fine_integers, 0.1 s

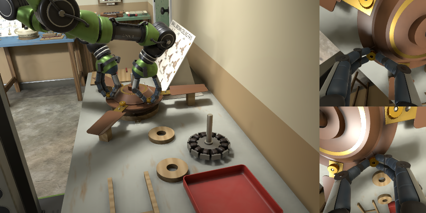R 472 -63 87, 6 -1 -100, 99 -16 6, 11, tips 0 -15 144, 12 14 146, -12 14 146. L 334 32 87, -3 4 -100, 72 -69 -5, 11, tips 0 14 144, 12 -14 146, -12 -15 146. Base. Camera 312 -995 526, 19 87 -45, 97 -23 -4
47185,-6286,8677,23553,20139,596,1145,0,-1468,14401,1151,1404,14608,-1152,1370,14609,33370,3197,8744,-28445,-12214,275,1134,0,1418,14398,1151,-1366,14597,-1151,-1486,14649,0,0,0

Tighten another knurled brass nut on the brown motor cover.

47234,-6280,8713,25157,18047,521,0,0,451,13474,1152,-230,13912,-1151,-332,13876,33242,3212,8696,-29307,-9798,246,0,0,-113,13663,1152,-1,14022,-1152,101,13964,-4,1,2
